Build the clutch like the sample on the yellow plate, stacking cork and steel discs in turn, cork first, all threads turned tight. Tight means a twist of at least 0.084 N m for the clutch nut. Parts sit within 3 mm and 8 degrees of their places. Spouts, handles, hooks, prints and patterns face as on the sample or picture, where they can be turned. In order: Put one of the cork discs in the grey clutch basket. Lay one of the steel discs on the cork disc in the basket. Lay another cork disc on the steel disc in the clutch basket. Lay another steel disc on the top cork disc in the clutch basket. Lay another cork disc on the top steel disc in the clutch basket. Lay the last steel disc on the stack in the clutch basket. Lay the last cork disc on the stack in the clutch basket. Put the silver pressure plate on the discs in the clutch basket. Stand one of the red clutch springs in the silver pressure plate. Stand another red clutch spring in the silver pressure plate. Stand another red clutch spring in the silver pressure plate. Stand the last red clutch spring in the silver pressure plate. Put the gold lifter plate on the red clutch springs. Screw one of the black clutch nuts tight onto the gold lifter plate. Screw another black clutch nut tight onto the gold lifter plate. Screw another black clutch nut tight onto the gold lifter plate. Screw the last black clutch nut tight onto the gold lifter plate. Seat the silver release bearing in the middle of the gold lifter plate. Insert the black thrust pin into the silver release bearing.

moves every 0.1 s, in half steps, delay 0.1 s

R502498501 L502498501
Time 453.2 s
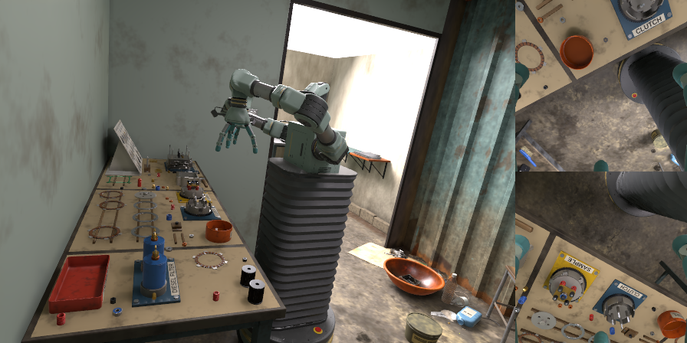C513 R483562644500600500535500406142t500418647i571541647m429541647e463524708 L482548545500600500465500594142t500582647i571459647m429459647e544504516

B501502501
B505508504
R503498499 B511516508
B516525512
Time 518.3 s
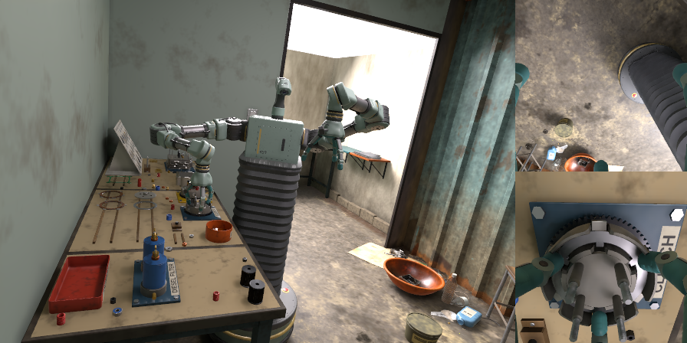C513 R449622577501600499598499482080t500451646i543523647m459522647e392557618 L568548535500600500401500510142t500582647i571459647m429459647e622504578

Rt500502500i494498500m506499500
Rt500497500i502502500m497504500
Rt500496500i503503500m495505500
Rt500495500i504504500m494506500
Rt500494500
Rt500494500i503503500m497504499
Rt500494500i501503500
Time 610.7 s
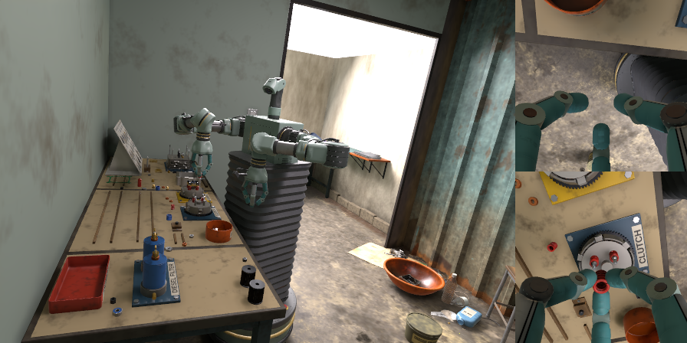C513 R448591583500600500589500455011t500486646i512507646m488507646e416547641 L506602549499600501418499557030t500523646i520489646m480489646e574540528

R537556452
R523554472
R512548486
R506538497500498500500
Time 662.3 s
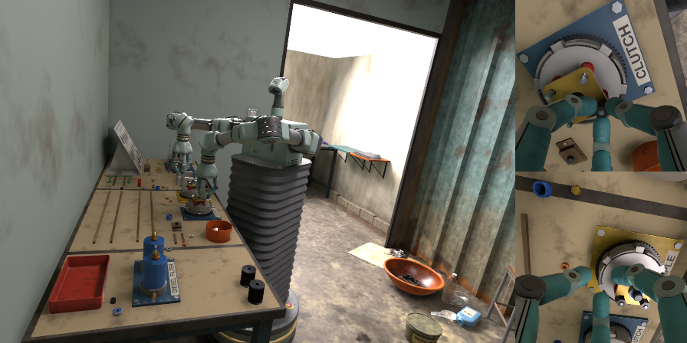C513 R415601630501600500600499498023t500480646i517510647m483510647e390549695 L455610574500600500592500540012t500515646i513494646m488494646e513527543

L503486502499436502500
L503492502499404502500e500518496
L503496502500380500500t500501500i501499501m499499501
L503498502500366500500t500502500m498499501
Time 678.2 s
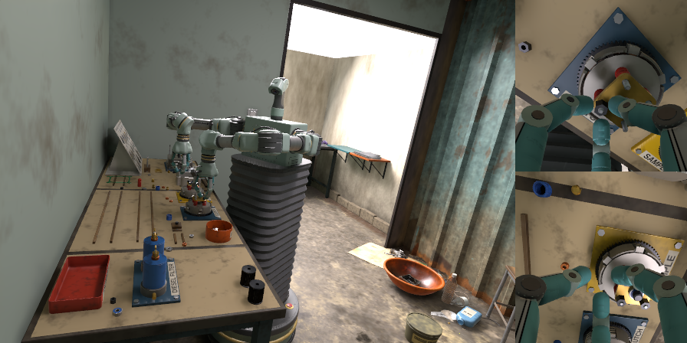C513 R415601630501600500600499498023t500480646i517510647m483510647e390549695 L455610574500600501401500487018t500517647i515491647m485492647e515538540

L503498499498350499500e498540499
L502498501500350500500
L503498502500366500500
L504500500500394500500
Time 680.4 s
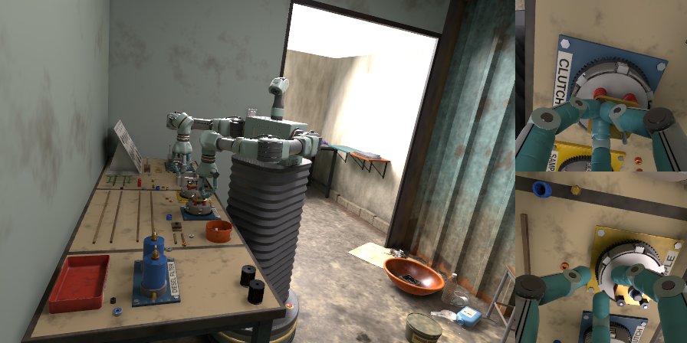C513 R415601630501600500600499498023t500480647i517510647m483510647e390549695 L455610575500600500438500421000t500506644i508496645m493496645e516544539

L501504498498648499500t500487492i479512484m520511485
L501504498500650500500t500486491i478512483m521512484
L502502497500650500500i477513482m522512483
L502502497499650502500t500485490i476513481m523513482
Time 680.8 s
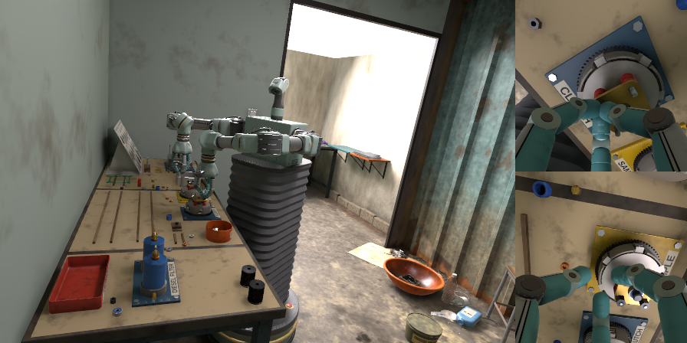C513 R415601630501600500600499498023t500480647i517510647m483510647e390549695 L455610575500600500401500487000t500506644i508496645m493496645e515538540

L501502498499650502500e498482503
L501502498499650502500
L501502498500652500500
L501502498500652500500
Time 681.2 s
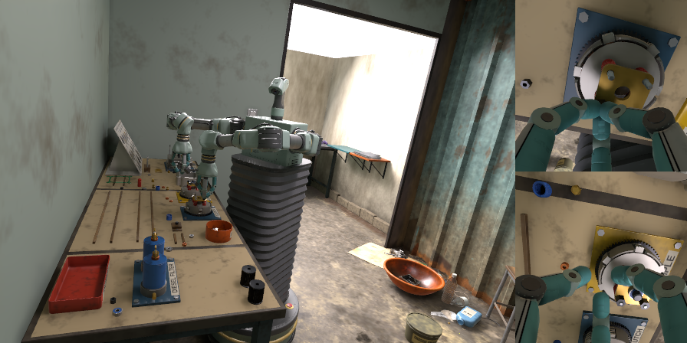C513 R415601630501600500600499498023t500480646i517510647m483510647e390549695 L455610575500600500421500562000t500506644i508496645m493496645e514534541

L501502498500650500500
L501502498499632502500
L501502498499602502500
L501502498500574500500
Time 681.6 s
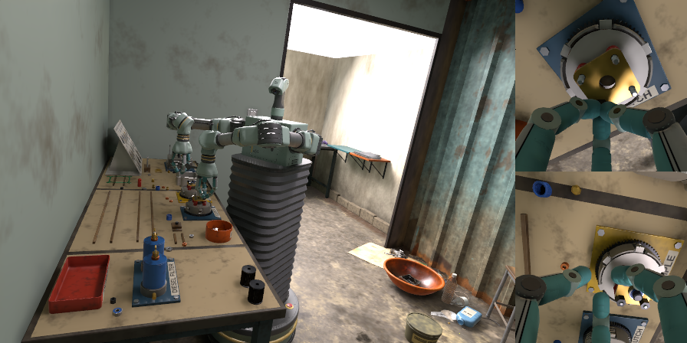C513 R415601630501600500600499498023t500480647i517510647m483510647e390549695 L455610575500600500485500599000t500506644i508496645m493496645e514531542

L501502498500556500500
L500502500500548500500
L502502501500546500500
L502502501499546502500
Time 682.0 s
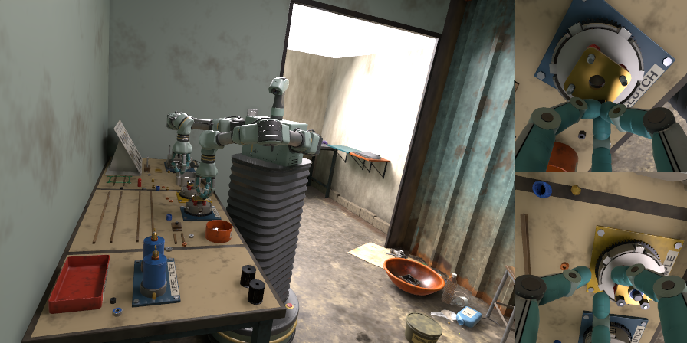C513 R415601630501600500600499498023t500480646i517510647m483510647e390549695 L455610574500600500516500599000t500507644i508496645m493497645e514529542

L502502501499546502500
L502502501500546500500
L502502501500546500500
L502502501500540500500
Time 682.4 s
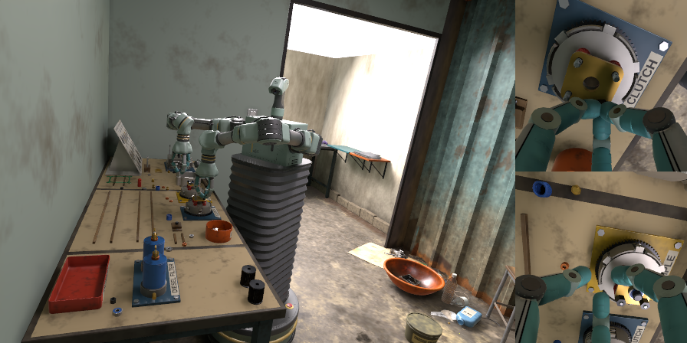C513 R415601630501600500600499498023t500480646i517510647m483510647e390549695 L455610574500600500539500592000t500507644i508496645m493497645e513528543

L503502499500532500500
L503502499500524500500
L503502499500520500500
L502502501500518500500
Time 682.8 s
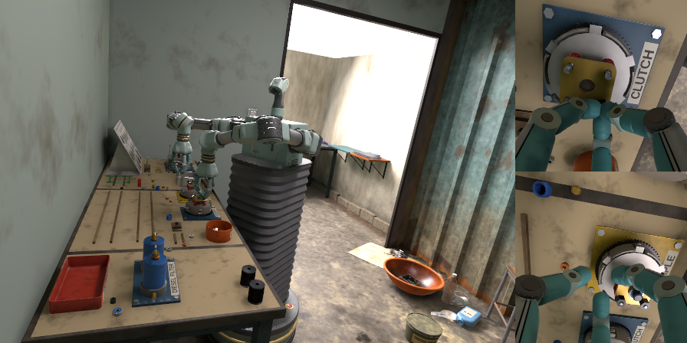C513 R415601630501600500600499498023t500480646i517510647m483510647e390549695 L455610574500600500554500584000t500507644i508496645m493497645e513528543

L502502501500516500500
L502502501500516500500
L503502499499516502500
L503502499499516502500
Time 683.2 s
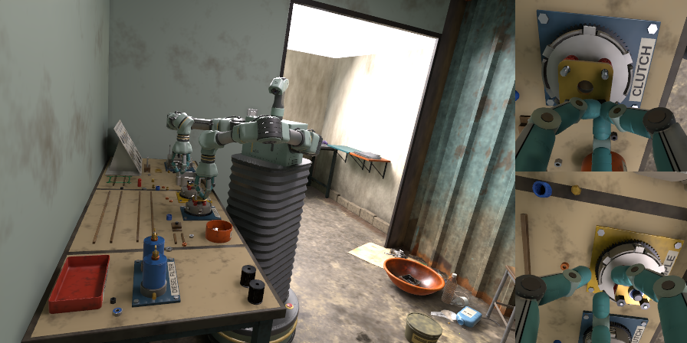C513 R415601630501600500600499498023t500480646i517510647m483510647e390549695 L455610574500600500560500580000t500507644i508496645m493497645e513527543

L503502499500516500500
L503502499500516500500
L503502499500518500500
L503502499500518500500
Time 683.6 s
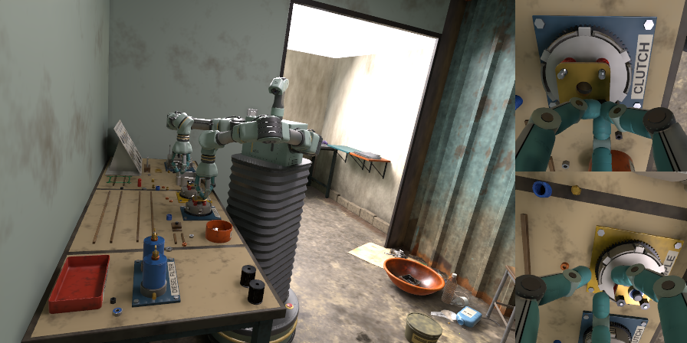C513 R415601630501600500600499498023t500480646i517510647m483510647e390549695 L455610574500600500566500575000t500507644i508496645m493497645e513527543

L503502499500518500500
L503498499500498500500
hold
hold
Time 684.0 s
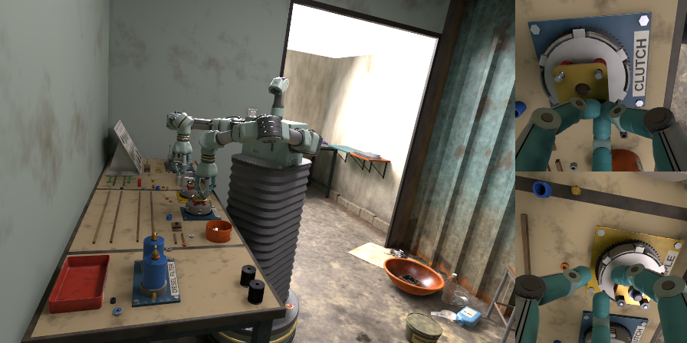C513 R415601630501600500600499498023t500480646i517510647m483510647e390549695 L455610574500600500571500571000t500507644i508496645m493497645e513527543

hold
hold
R496500500500496500500
R487502499500492500500 Lt500489493i481510486m518510486
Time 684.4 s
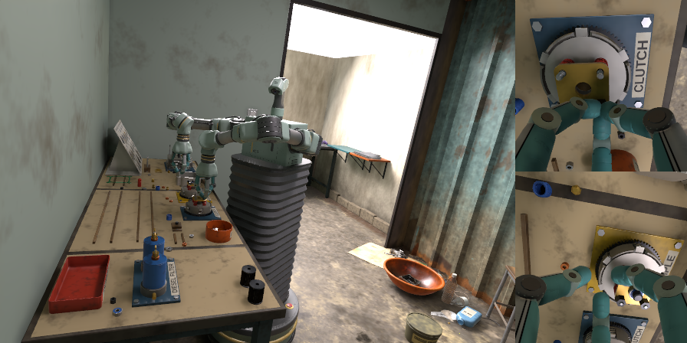C513 R415601630501600500600499498023t500480646i517510647m483510647e390549695 L455610574500600500568500573000t500507644i508497645m493497645e513527543

R466508499500482500500 Lt500500498i494502495m505502495
R448514498500474500500 L503496499t500510502i506495501m493495501
R429520499500464500500 L503488502t500513503i509493502m490493502
R416522498499456502500 L503476502t500513504i511493503m489493504
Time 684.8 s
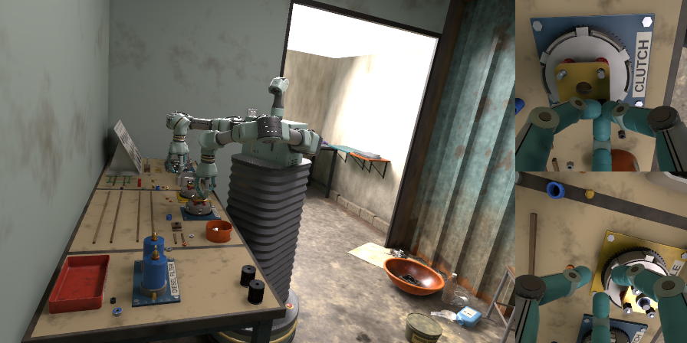C513 R408603630501600500599499510024t500480646i517510647m483510647e390549697 L455610574500600500568500573011t500515645i511493645m489494645e513527543

R408526496499452502500 L506456501t500507502i506496502m494496502
R402526494499450502500 L513438498t500502500
R399528495499450502500 L535428488500496500500t500499500
R399526495499450502500 L559428478500492500500
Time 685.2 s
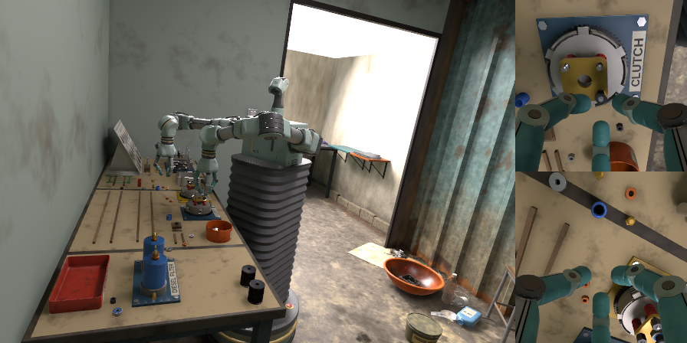C513 R395607629501600500595499532024t500480646i517510647m483510647e390549699 L455604574500600500568500573024t500521647i517490647m483490647e514524543

R401526496499448502500 L588438463500486500500t500499500
R402526494499448502500 L611454455500484500500
R402526494499448502500 L626470450500482500500
R402528494499448502500 L632484447500482500500
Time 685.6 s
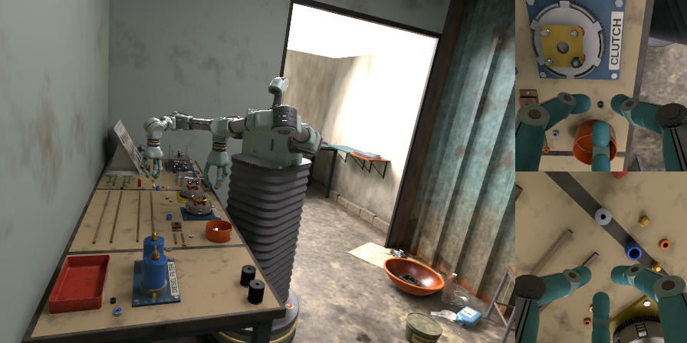C513 R379612628501600500582499557024t500480647i517510647m483510647e390549698 L468595569500600500563500578024t500520647i517490647m483490647e526516539

R401528496499448502500 L632494447500480500500
R401528496499448502500 L632500447500480500500
R401528496499450502500 L632506447500480500500
R404526495499450502500 L633508445500480500500
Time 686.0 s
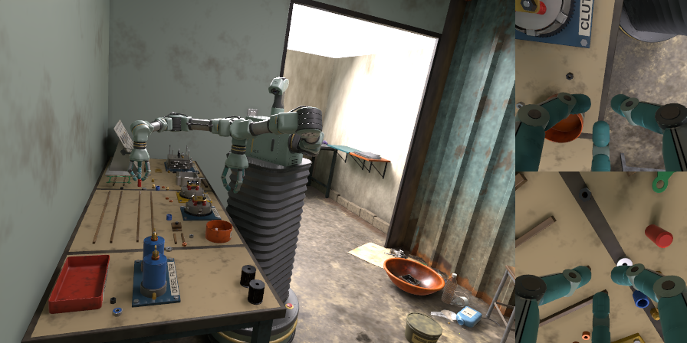C513 R363617627502600500564499577024t500480647i517510647m483510647e389550693 L488594560499600500555501584024t500520647i517490647m483490647e547514531

R410524497499454502500 L635512446500480500500
R421520496499458502500 L634516447501480498500
R441514498499468502500 L634518447501480498500
R459508499499478502500 L631520448501480498500
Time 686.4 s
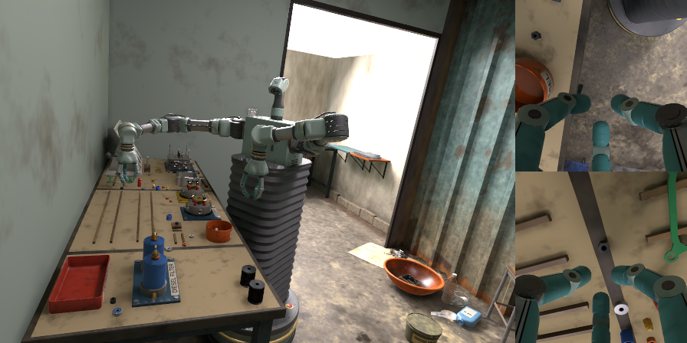C513 R348621626502600500541499591024t500480647i517510647m483510647e388552683 L511596550499600500544500590024t500520647i517490647m483490647e575518528

R478504501499488502500 L629522447500480500500
R492500502501494503500 L626522450500480500500
R500498500 L614520454500484500500
L597518463500486500500
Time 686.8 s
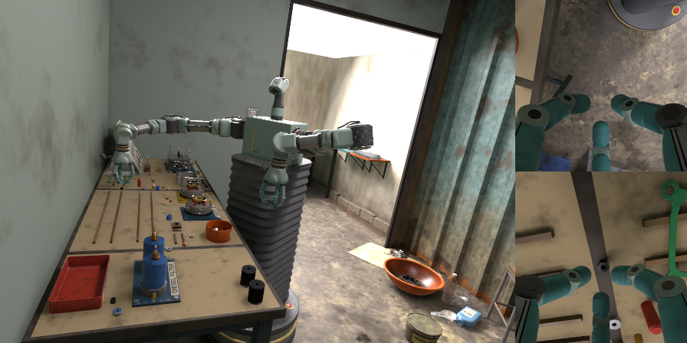C513 R345622626501600500536500593024t500480646i517510647m483510647e388552681 L530600542499600500534500594024t500520647i517490647m483490647e598523532

L571514472498490499500
L549510482498492499500
L527504490
L514500496
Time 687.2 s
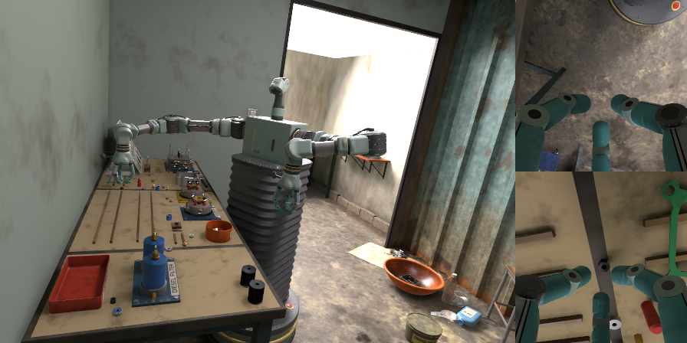C513 R345622626501600500536500593024t500480647i517510647m483510647e388552680 L540602538499600500530500595024t500520647i517490647m483490647e609527536

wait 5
R503496502
hold
hold
hold
R502504504
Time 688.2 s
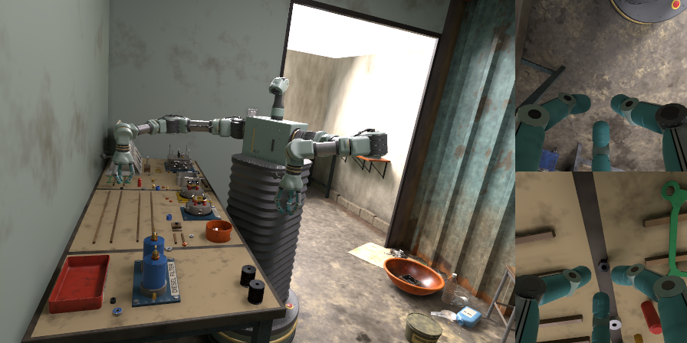C513 R345622626501600500536500593024t500480647i517510647m483510647e388552681 L540602538500600500530500596024t500520647i517490647m483490647e609527536

R501514505
R500530507
R500540507499498502500
R501540505
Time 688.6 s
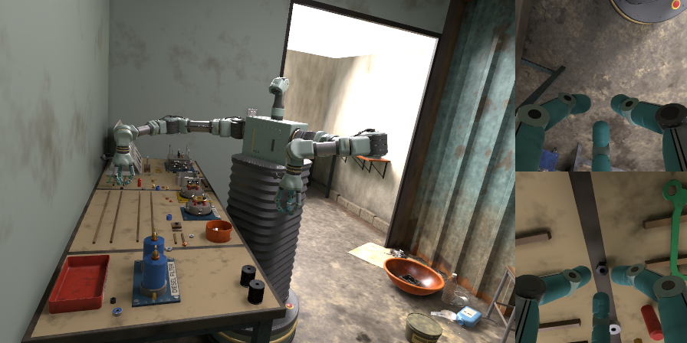C513 R344626627500600500536500593024t500480647i517510647m483510647e388554681 L540602538500600500530500596024t500520647i517490647m483490647e609527536

R502534504
hold
R502508501
hold
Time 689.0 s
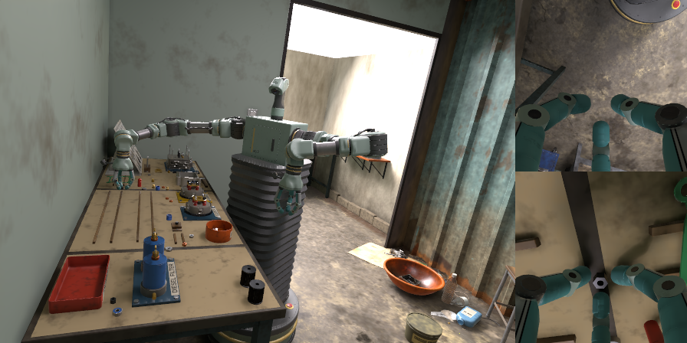C513 R344630627500600500535500594024t500480647i517510647m483510647e389556681 L540602538500600500530500596024t500520647i517490647m483490647e609527536

Rt500504500i496498500m504498500
Rt500505500m505497500
Rt500505500i496498500
Rt500505500i496497500m505497500
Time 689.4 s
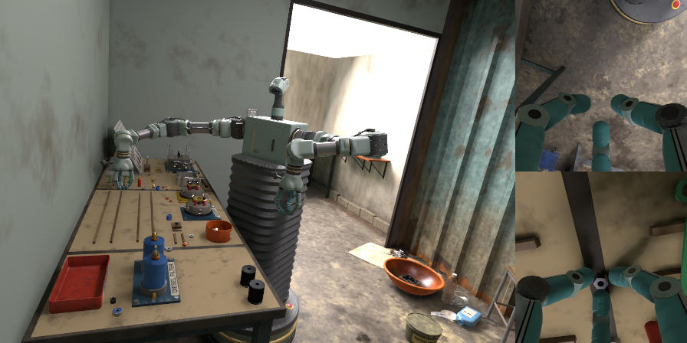C513 R344630627500600500535500593015t500485647i514508647m487508647e389556680 L540602538500600500530500596024t500520647i517490647m483490647e609527536

Rt500505500i496497500m505497500
Rt500502500i497498500m502499500
Rt500503498i495497497m505497497
Rt500507495i490494493m510494493
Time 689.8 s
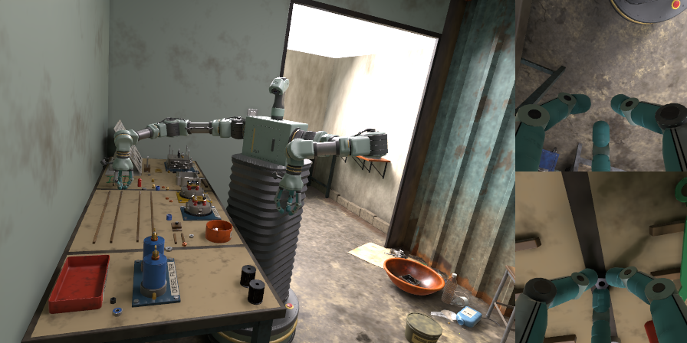C513 R344630627500600500535500593011t500487647i512507647m489506647e389556680 L540602538499600500530500596024t500520647i517490647m483490647e609527536

Rt500510494i487493491m513493491
Rm512493492
Ri488494493
hold
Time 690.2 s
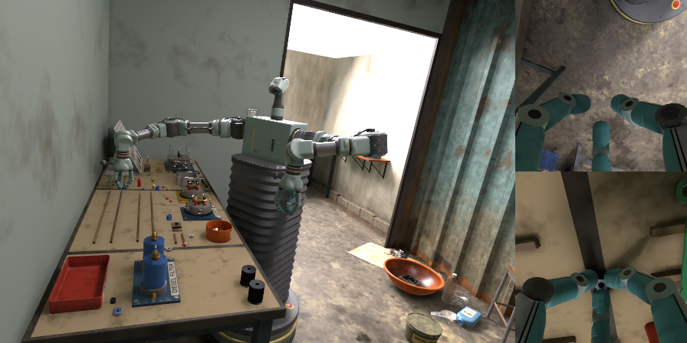C513 R344630627500600500535500594008t500488646i511506645m490505646e389556680 L540602538500600500530500596024t500520647i517490647m483490647e609527536

hold
R502486501
R502474501
R502448501
R506426501500498500500
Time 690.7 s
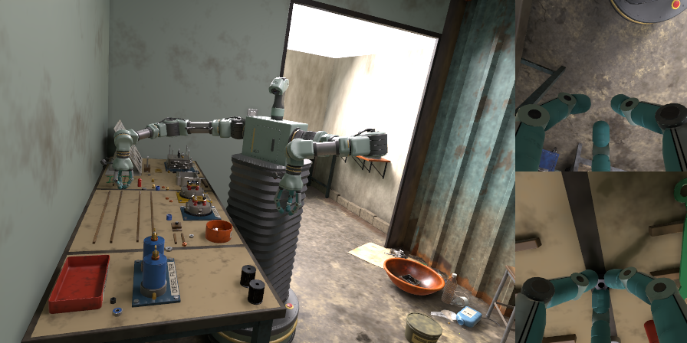C513 R344629627500600500535500593008t500488646i511506645m490505646e389556681 L540602538500600500530500596024t500520647i517490647m483490647e609527536

R519404495500490500500
R535394488500480500500
R552398477500468500500
R568410470500458500500
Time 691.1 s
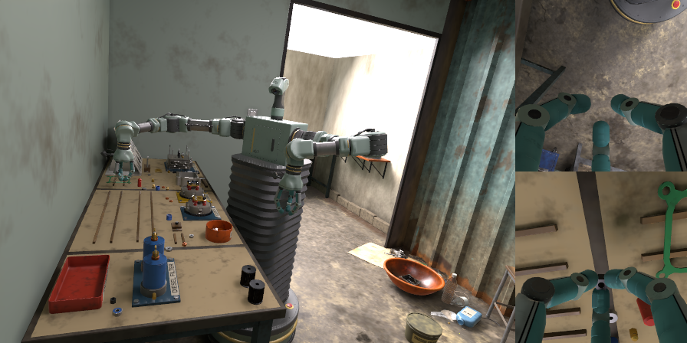C513 R347615626500600500530500595008t500488646i511506645m490505646e388548684 L540602538500600500530500596024t500520647i517490647m483490647e609527536

R577426466500452500500
R583438464500450500500
R583448464501450498500
R583454464501450498500
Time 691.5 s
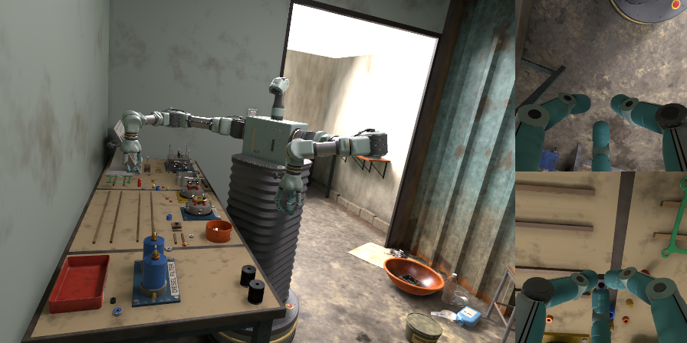C513 R358604620500600500505501600008t500488646i511506645m490505646e388543685 L540602538500600500530500596024t500520647i517490647m483490647e609527536

R583460464501448498500
R583466464500448500500
R584470463500448500500
R584472463500448500500
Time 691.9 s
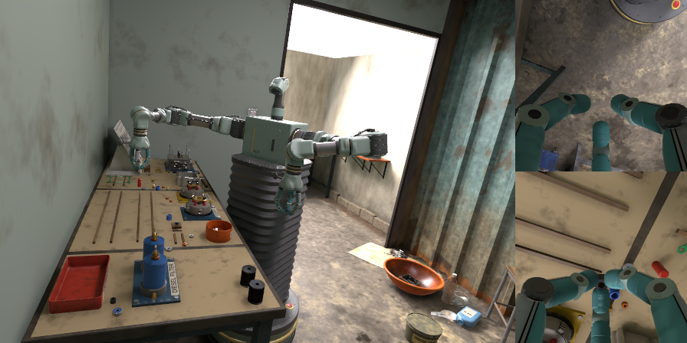C513 R371598615500600500478500597008t500488646i511506645m490505646e388540683 L540602538500600500530500596024t500520647i517490647m483490647e609527536

R584474463500448500500
R583476464500448500500
R583480464498450499500
R584482463498450499500
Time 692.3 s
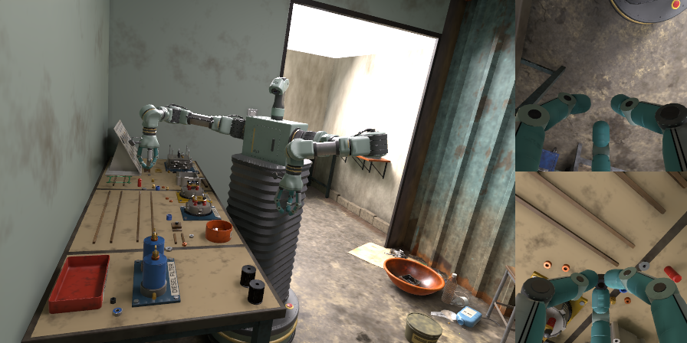C513 R382595609500600500455500589008t500488646i511506645m490505646e388538680 L540602538500600500530500596024t500520647i517490647m483490647e609527536

R583484464498450499500
R584486463500448500500
R581488463500448500500
R583490464501448498500
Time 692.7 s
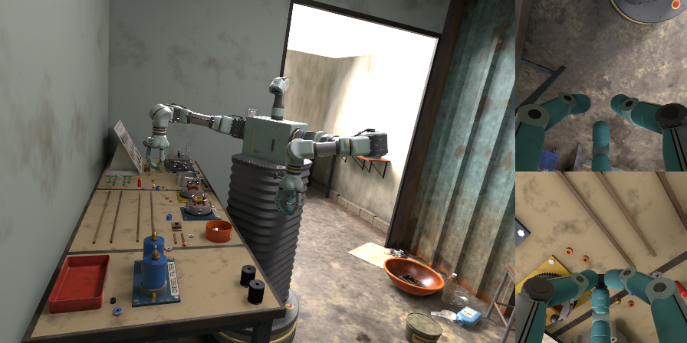C513 R396592603500600500430500571008t500488646i511506645m490505646e389535672 L540602538500600500530500596024t500520647i517490647m483490647e609527536

R581490463501448498500
R583492464500448500500i489493494m511493493
R583494464500448500500
R583498464498450499500
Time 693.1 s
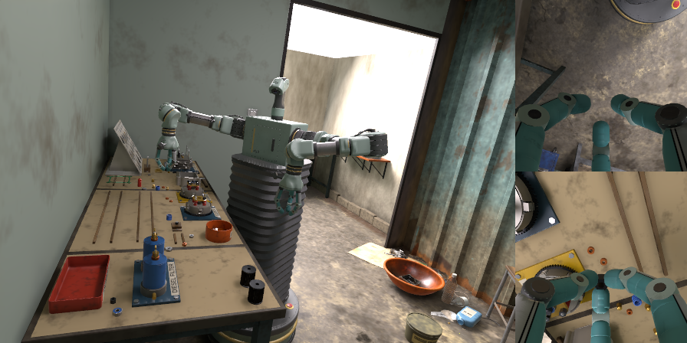C513 R409591597500600500413500549008t500488646i511506646m490505646e390534663 L540602538500600500530500596024t500520647i517490647m483490647e609527536

R583502464498450499500
R581504463498450499500
R581508463500448500500
R581510463500448500500
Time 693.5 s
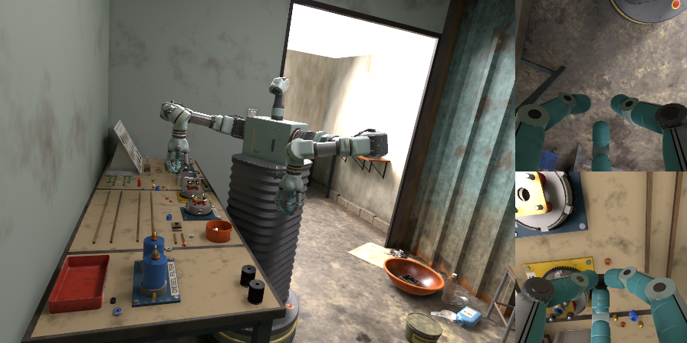C513 R420591591500600499404500527008t500488646i511506646m490505646e392533656 L540602538499600500530500596024t500520647i517490647m483490647e609527536

R583518464500448500500
R582524466500448500500
R578532469500452500500 L501498503
R570540471498456499500
